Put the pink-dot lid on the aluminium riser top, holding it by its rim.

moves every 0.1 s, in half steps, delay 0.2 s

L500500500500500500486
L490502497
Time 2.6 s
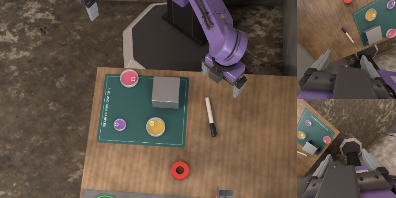C566 R424800454500600500426500568094e402760534 L522810395500600500426500568094e493752473

L475506492
L449512485
L422520479
L396528479e482508501
L381534484e490504505
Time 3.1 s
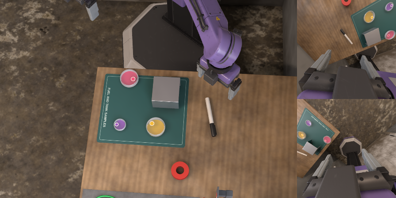C566 R424800454500600500426500568094e402760534 L517811393500600500426500568083e492753473

L373538493e505496512
L370540505e505496514
L371544517e509494513
L372548527e513492513
L376552537e519490511
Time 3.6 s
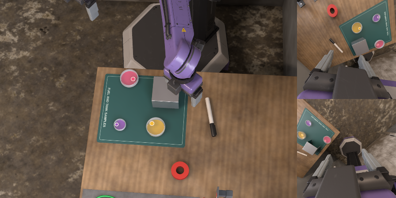C566 R424800454500600500426500568094e402760534 L492819391501600500426500568080e490754474

L381556546e523488508
L388558556e524488504
L394562563e526488500
L403568573e526490496
L411572578e523492490
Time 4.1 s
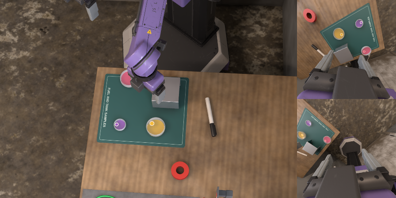C566 R424800454500600500426500568094e402760534 L468830400501600500426501568080e493752476

L426578583e519494489
L440584586e513496487
L462586583e507498491
L481582573e502500494
L496570558e505500488
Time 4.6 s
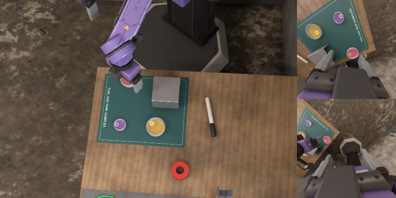C566 R424800454500600500426500568094e402761534 L453844414501600500426501568080e496751475

L507556542e507498485
L508536526
L507520514
hold
hold
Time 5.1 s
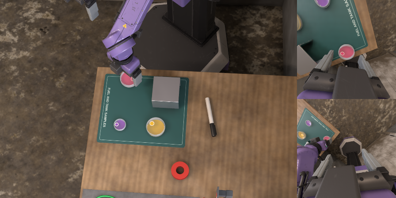C566 R424800454500600500426500568094e402760534 L451858426500600500426500568080e497751473

L500500500
hold
L500502500
L500510500
L500518500
L500526500
L500530500
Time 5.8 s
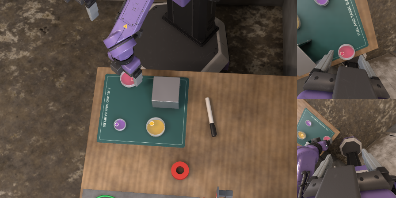C566 R424800454500600500426500568094e402760534 L452859426500600500426500568080e497751472

L500528500
L500522500
hold
hold
hold
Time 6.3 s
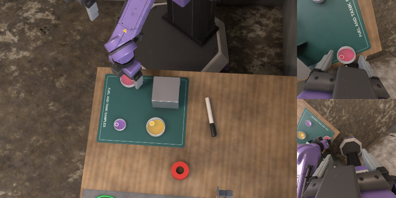C566 R424800454500600500426500568094e402760534 L451865426500600500426500568080e494752470

L500500500500500500477
hold
hold
hold
hold
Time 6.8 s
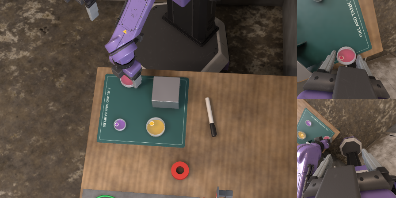C566 R424800454500600500426500568094e402760534 L452866426500600500426500568066e494752469

L500492500
L500482500
L504464498
L510448495
L517442491
L525446486
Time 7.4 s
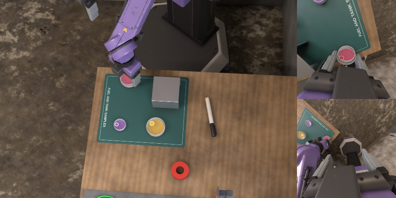C566 R424800454500600500426500568094e402760534 L452862426500600500426500568060e495752470

L531454486e557486488
L535460486502500498500e608490432
L539464483e662510375
L552466472500500500500e697544340
L563470460e707586337
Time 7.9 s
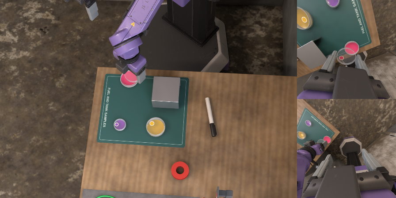C566 R424800455500600500426500568094e402760534 L457852424501600501426500568060e506748470

L575476453e698624352
L585486450e682658375
L585498450e652670403
L577510455e616660432
L562520464498500498500e577632457
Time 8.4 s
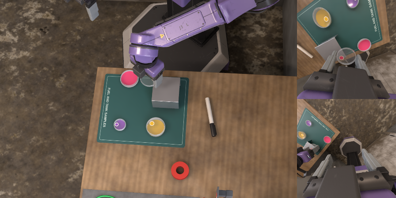C566 R424800454500600500426500568094e402761534 L470847417500600501427499568060e546765439

L541526479e546592475
L523524490e525556486
hold
L504508500
hold
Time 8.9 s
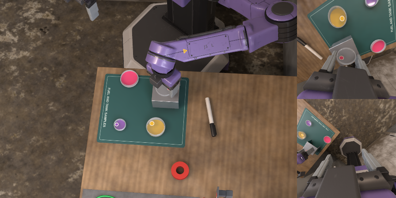C566 R424800454500600500426500568094e402760534 L481850410499600500426500568060e563791429

hold
hold
L500506502
L502512502e504518496
L502514502e506524494
L500512502e506522494
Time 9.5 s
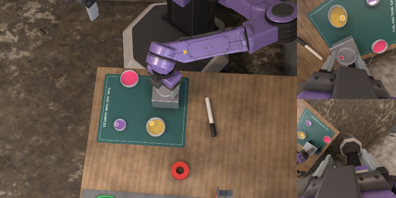C566 R424800454500600500426500568094e402760534 L482851410500600500427500568060e563792429

Le500514494
hold
L500502500
hold
hold
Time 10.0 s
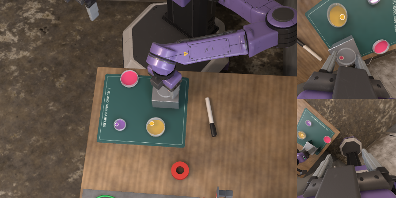C566 R424800454500600500426500568094e402760534 L482853410500600500427500568060e564796427

L500502500500500500516
hold
hold
hold
L500496500
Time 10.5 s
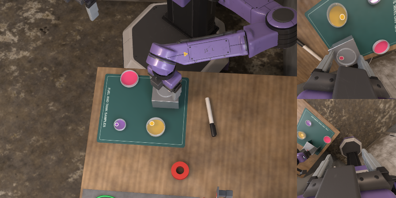C566 R424800454500600500426500568094e402760534 L482853410500600500427500568076e564796427

L500480500e500500500
L500458500e500500500
L500430500e500498500
L500408500e496496498
L500408500e492492497
L500420502e492492497
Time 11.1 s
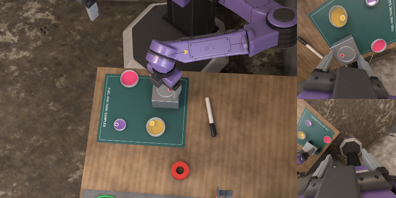C566 R424800454500600500426500568094e402760534 L482848410500600500427500568076e564796427

L500448500
L500474500
hold
hold
hold
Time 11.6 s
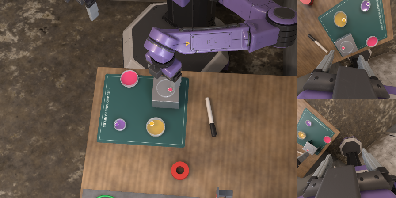C566 R424800454500600500426500568094e402760534 L482833410500600500427500568076e563795427

hold
hold
hold
hold
hold
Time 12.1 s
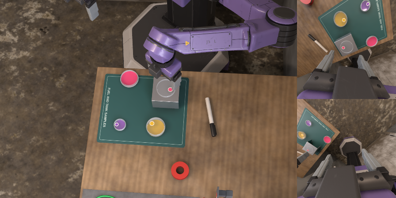C566 R424800454500600500426500568094e402760534 L482833410500600500427500568076e563794427

hold
hold
hold
hold
hold
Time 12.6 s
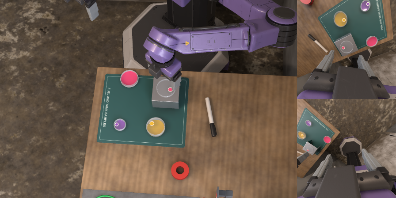C566 R424800454500600500426500568094e402760534 L482833410500600500427500568076e563794427

done
